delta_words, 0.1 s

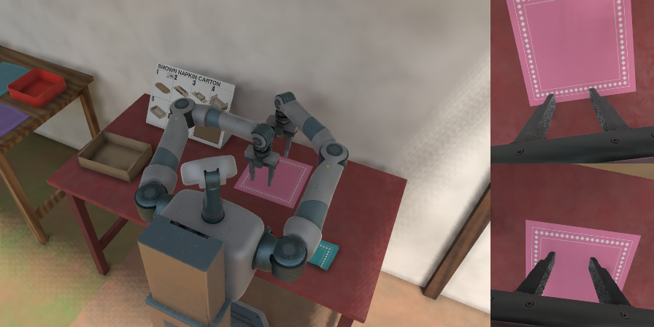R 170 1284 1371, -4 100 -8, 91 1 -42, 65. L 92 1284 1200, 3 100 7, 91 0 -41, 66. Base. Camera 2158, 1 70 71, 100 -2 0

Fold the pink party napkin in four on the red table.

R right 24 up 5 away 13 tipaway 3 ccw 1 tipright 2 L right 16 up 6 near 8 tipnear 3 tipleft 1 B500500500
